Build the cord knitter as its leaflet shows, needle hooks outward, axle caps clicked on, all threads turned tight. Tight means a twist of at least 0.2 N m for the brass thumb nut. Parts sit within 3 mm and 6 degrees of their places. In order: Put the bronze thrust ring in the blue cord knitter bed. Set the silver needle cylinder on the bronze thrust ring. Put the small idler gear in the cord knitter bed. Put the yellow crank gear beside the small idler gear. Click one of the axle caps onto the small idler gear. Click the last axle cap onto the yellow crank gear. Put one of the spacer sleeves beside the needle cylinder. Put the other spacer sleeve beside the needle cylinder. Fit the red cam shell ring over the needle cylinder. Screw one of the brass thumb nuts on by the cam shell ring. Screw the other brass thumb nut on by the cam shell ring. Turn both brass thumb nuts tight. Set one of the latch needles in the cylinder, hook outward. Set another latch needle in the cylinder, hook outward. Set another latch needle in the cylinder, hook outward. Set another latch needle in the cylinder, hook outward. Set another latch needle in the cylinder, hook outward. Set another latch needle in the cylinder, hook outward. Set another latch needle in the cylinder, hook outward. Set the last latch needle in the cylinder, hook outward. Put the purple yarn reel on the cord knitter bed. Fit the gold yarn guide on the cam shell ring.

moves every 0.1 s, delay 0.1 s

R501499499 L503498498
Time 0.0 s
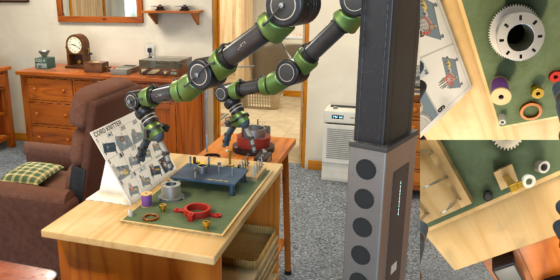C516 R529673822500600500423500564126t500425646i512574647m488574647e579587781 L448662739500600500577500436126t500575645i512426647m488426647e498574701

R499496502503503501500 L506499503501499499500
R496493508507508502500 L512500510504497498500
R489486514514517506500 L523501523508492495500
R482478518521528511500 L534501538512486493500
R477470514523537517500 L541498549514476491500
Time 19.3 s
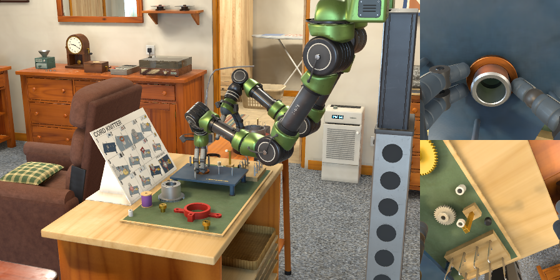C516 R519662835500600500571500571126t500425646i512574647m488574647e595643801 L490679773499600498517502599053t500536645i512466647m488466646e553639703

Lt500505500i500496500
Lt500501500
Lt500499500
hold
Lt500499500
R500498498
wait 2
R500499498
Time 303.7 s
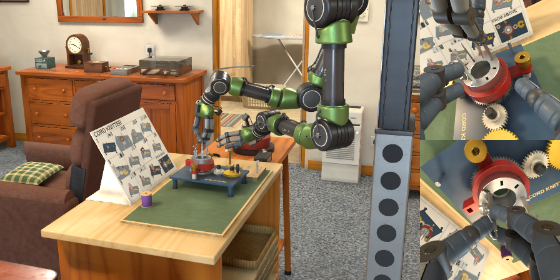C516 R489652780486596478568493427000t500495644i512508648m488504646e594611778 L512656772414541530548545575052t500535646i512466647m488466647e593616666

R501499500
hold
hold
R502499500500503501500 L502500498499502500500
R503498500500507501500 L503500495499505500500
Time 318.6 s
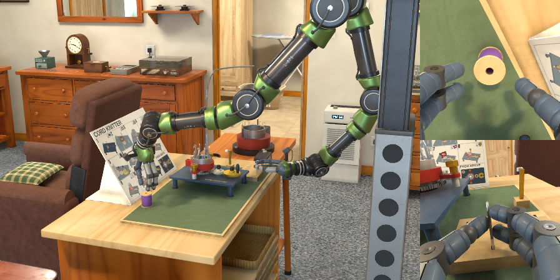C516 R547684790408503539539500592000t500491646i512508647m488509647e653612768 L441675720502600497442503582052t500535646i512466647m488466647e531595687

hold
Rt500506498
hold
hold
hold
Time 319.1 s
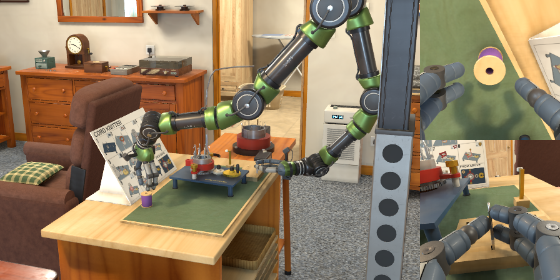C516 R547684790408503539539500592000t500493645i512509646m488509646e653612768 L441675720502600497442503582052t500535646i512466647m488466647e531595687

hold
hold
hold
hold
hold
R501496500
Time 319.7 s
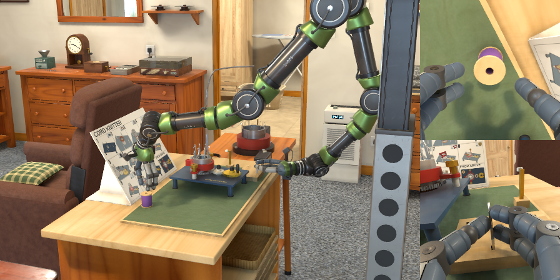C516 R547684790408503539539500592000t500493646i512509646m488509647e653612768 L441675720502600497442503582052t500535646i512466647m488466647e531595687

R501491500
R501484500
R501480499
R501479500
R500481499
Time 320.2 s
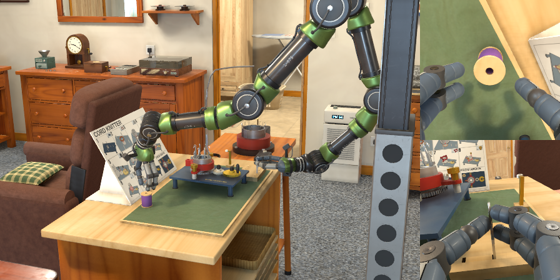C516 R547680790408503539539500592000t500493646i512509646m488509647e656611766 L441675720502600497442503582052t500535646i512466647m488466647e531595687

R493483498499498501500i500495499m500495498
R483483496499495503500
R467478492498490505500
R452471488498485508500
R443465485497480508500
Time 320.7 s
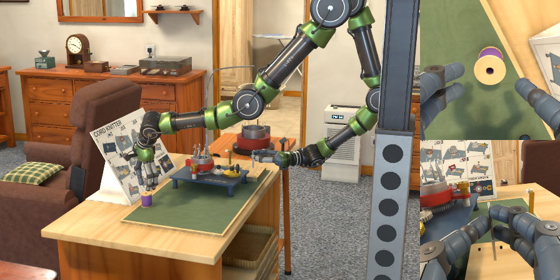C516 R539671788405500532532503595000t500493646i512509647m488509646e656611767 L441675720502600497442503582052t500535646i512466647m488466647e531595687

R438462482497477507500
R438461481499474505500
R437460480500473502500
R437460480503471499500
R438462481505470495500
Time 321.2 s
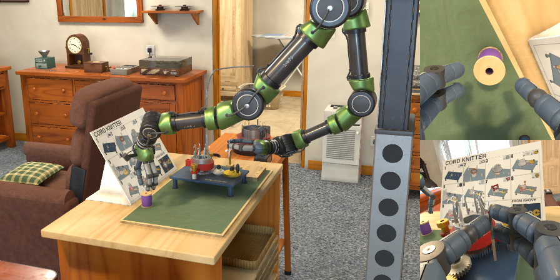C516 R514656780400494499499506600000t500493646i512509647m488509646e639616772 L441675720502600497442503582052t500535646i512466647m488466647e531596687

R448468486506473493500
R460478491507479492500
R476497496505487494500
R489512498
R497516499
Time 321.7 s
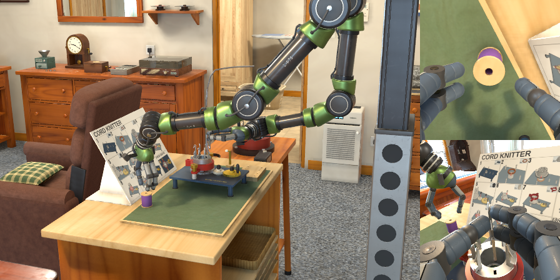C516 R499650776404503473473500596000t500493646i512509647m488509646e623617779 L441675720502600497442503582052t500535646i512466647m488466647e531596687

hold
hold
hold
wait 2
R502504499
R502508498
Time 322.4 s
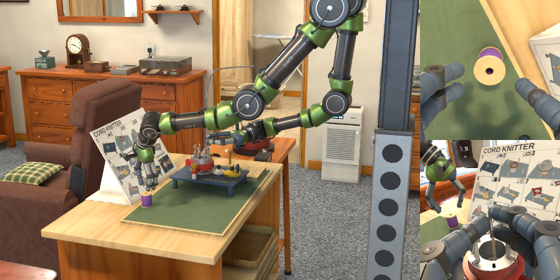C516 R499653776404503472472500596000t500493646i512509647m488509646e621616779 L441675720502600497442503582052t500535646i512466647m488466647e531596687

R502510497
R501509498
R501507499
R501506500
R501504500
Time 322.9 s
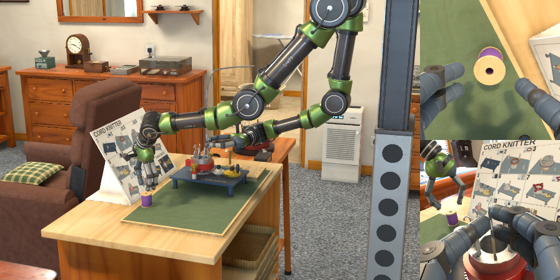C516 R499656775404503472472500596000t500493646i512509647m488509646e620616780 L441675720502600497442503582052t500535646i512466647m488466647e531596687

hold
hold
hold
R501504500
R501508500
R501513500
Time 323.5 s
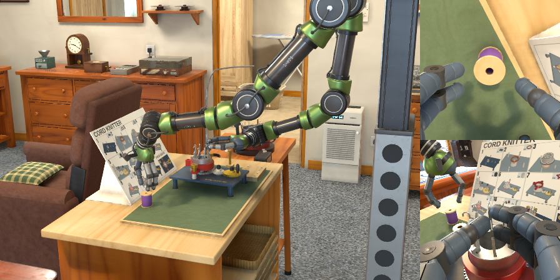C516 R499658775404503472472500596000t500493646i512509647m488509646e619616780 L441675720502600497442503582052t500535646i512466647m488466647e531596687

R501514500
R501512500
R501508500500499500500
R501504501500497500500
R500501502500494500500
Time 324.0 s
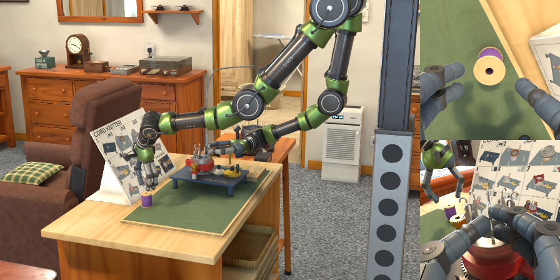C516 R499663775404503472472500596000t500493646i512509647m488509646e617616781 L441675720502600497442503582052t500535646i512466647m488466647e531596687

R500500503500492500500
R500500503500491500500t500504498i500496498m500496498
R500500503t500501500i500499500m500499500
Rt500499500i500501500m500501500
R501500501t500498500i500502500m500503500
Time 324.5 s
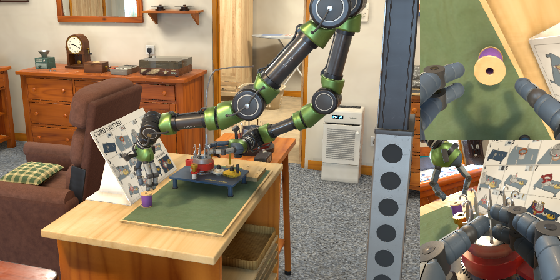C516 R499663776407503464464500593000t500492646i512509647m488508646e611615784 L441675720502600497442503582052t500535646i512466647m488466647e531596687

Rt500497499i500504500m500504500
Rt500497499i500505500m500505500
Rt500495500
Rt500496500m500502500
hold
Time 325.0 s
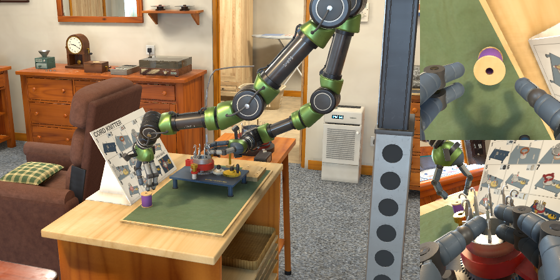C516 R499663776407503463463500593010t500486646i512513647m488513646e611615784 L441675720502600497442503582052t500535646i512466647m488466647e531596687

Ri500501500m500501501
hold
hold
hold
Rt500505500i500494500m500495500
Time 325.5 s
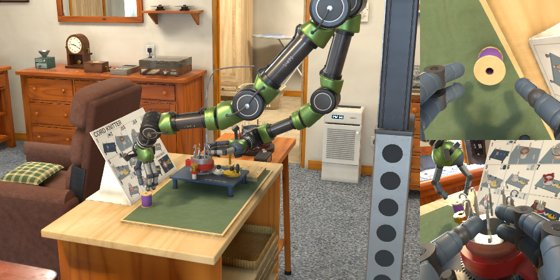C516 R499663776407503463463500593012t500485645i512514647m488514647e611615784 L441675720502600497442503582052t500535646i512466647m488466647e531596687

hold
Rt500505500i500494500m500495500
Rt500505500i500494500m500495500
Rt500505500m500495500
R501499500500501500500t500502499i500497499m500498499
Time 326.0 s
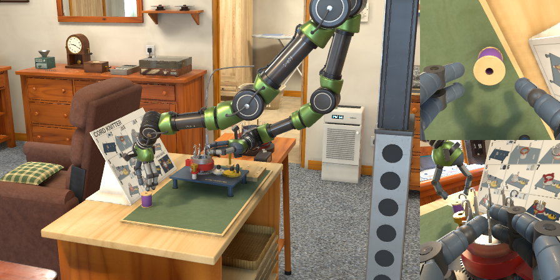C516 R499663776407503463463500593000t500490646i512508648m488507647e611615784 L441675720502600497442503582052t500535646i512466647m488466647e531596687

R501499500500503500500t500505497i500495497m500497498
R501499500500504500500
Rt500507497i500494497m500495498
Ri500494498
R501499500500501500500
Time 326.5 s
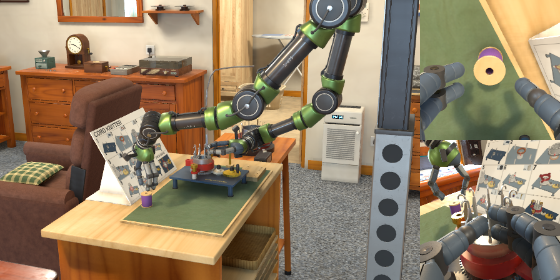C516 R498663776406503466466500594000t500491645i512507647m488507646e613615783 L441675720502600497442503582052t500535646i512466647m488466647e531596687

R501500499500501500500
R502500498t500504499i500496499m500498500
R502500498500501500500t500501500i500499500m500499500
R502499499t500499500i500501500m500501500
Rt500497499i500503499m500502499
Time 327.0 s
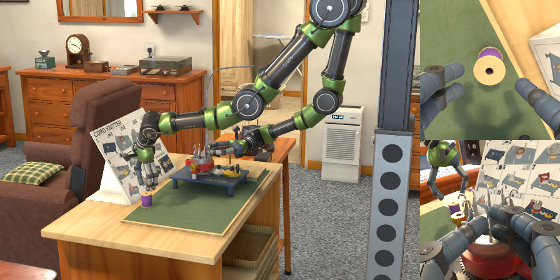C516 R499663776406503467467500594001t500490646i512507648m488508647e613616783 L441675720502600497442503582052t500535646i512466647m488466647e531596687

Rt500496499i500504499m500504499
Rt500495500i500507500m500505500
Rt500497500i500505500m500505500
hold
hold
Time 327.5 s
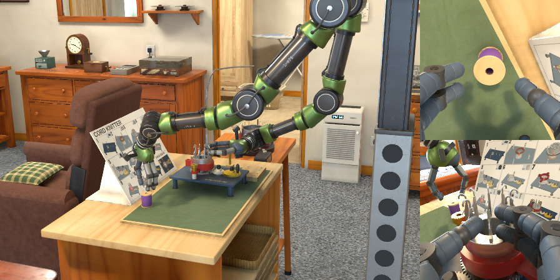C516 R499663776406503467467500594012t500485645i512514647m488513646e614616783 L441675720502600497442503582052t500535646i512466647m488466647e531596687

hold
hold
hold
R507498502 L501506500
R513498504 L501513499
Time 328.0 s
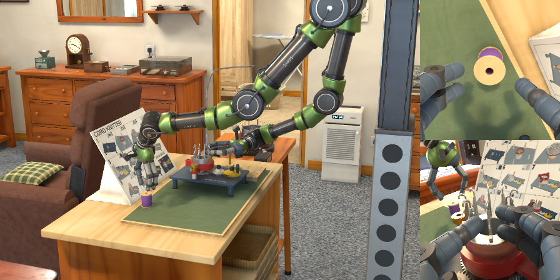C516 R499663776406503467467500594012t500485645i512514647m488514646e614616783 L441676720502600497442503582052t500535646i512466647m488466647e531596687

R519497506 L500519499
R521497507 L501522499
R522496507 L501521500
R520495507t500496500i500504500m500504500 L501518500
R516489507501501499500 L501513500
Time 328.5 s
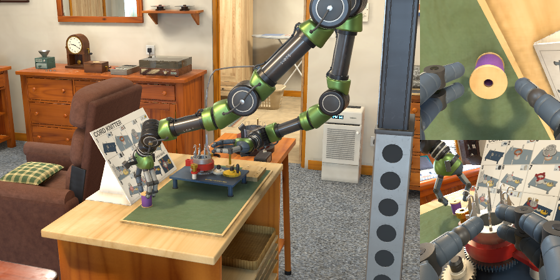C516 R505662778406504467467500594012t500485645i512514647m488514646e619616781 L441683720502600497442503582052t500535646i512466647m488466647e528592688

R511482511501502495500 L502508500t500495500i500505500m500504500
R509482524501506482500 L502504499t500488500i500512500m500512500
R509487540500511467500 Lt500488500i500512500m500512500
R511492557498519451500 Lt500489500i500512500m500512500
R513495568496526441500 Lt500497499i500503499m500502499
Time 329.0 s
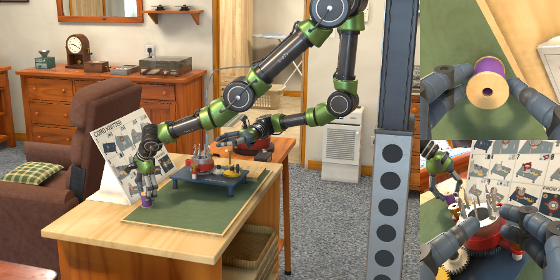C516 R510658789408530475476507597020t500481645i512518647m488518646e628617776 L441686720502600497442503582031t500524646i512477647m488476647e524589689

R513496573493535438500 Lt500494497i500503498m500503498
R513497574490542438500 Lt500491496i500505497m500506497
R512498571487548442500 Lm500506498
R511498568485553446500 Li500506499m500507499
R510498563483556451500
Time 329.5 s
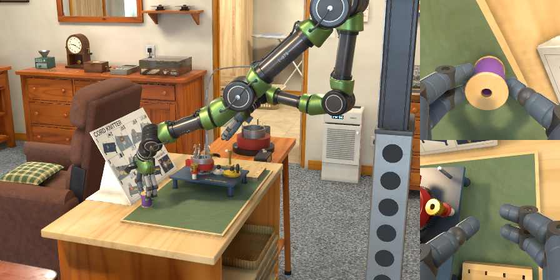C516 R515659817453588504539516591020t500481645i512518647m488518646e620616782 L441686720502600497442503582029t500523645i512477646m488475646e524589689

R509499558483556456500
R507505544486546466500
R505511530490533477500
R504511515494519487500
R503507506
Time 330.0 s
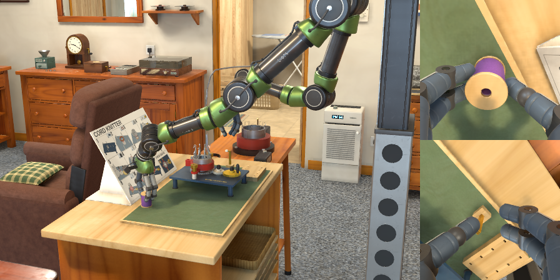C516 R519662834498600500585502552020t500481645i512518647m488518646e605613793 L440686720502600497442503582029t500523645i512477647m488475647e525589689

hold
hold
hold
hold
hold
hold
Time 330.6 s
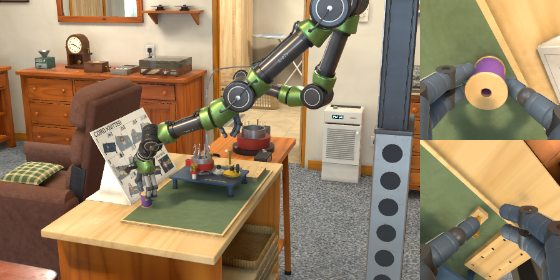C516 R519662835500600500587500550020t500481645i512518647m488518646e605613793 L441686720502600497442503582029t500523645i512477647m488475647e525589689

L502498500
L503497500
hold
hold
hold
hold
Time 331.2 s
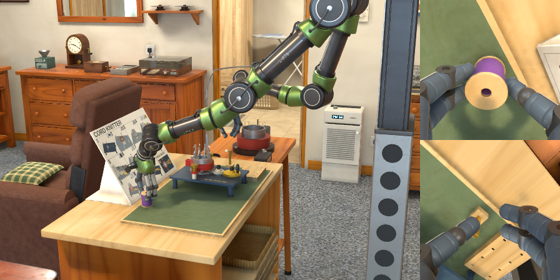C516 R519662835500600500587500550020t500481645i512518647m488518646e605613793 L441686720502600497442503582029t500523645i512477647m488475647e525590689

L503490501t500494499i500507498m500508498
L505481506
L512474519500501500500
L520471535500502500500
L527470549500503500500
L531469558500504500500
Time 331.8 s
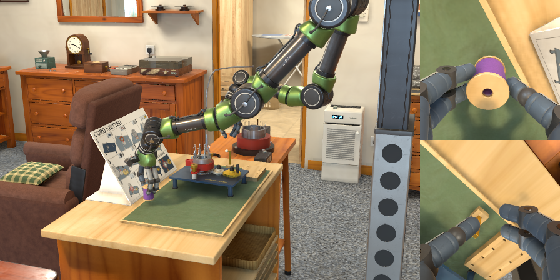C516 R519662834500600500587500550020t500481645i512518647m488518646e605613793 L443680725502600497443503582029t500524645i512478646m488476646e531595689

L533468563500504500500
L534467564500504500500
L534467564500503499500
L534467564500503499500
L535467564500504499500
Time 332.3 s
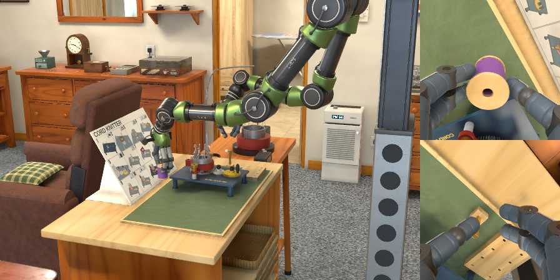C516 R519663835500600500587500550020t500481645i512518647m488518646e605613793 L456667751502600497447504585029t500524645i512478646m488476646e542600699

L534467564500504500500
L534467565500504500500
L534468565501504500500
L534470565501504500500
L534476564501504500500
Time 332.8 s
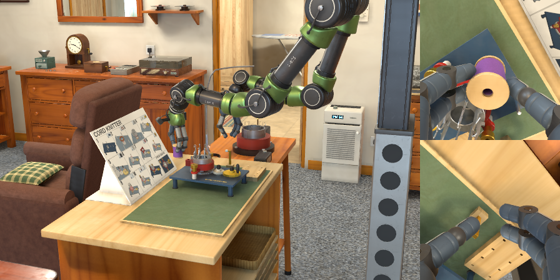C516 R519662835500600500587500550020t500481645i512518647m488518646e605613793 L468656773502600496451504587029t500524645i512478646m488476646e545599707

L530498555
L524519544500502500500
L516533527
L509533514501501500500
L504523504
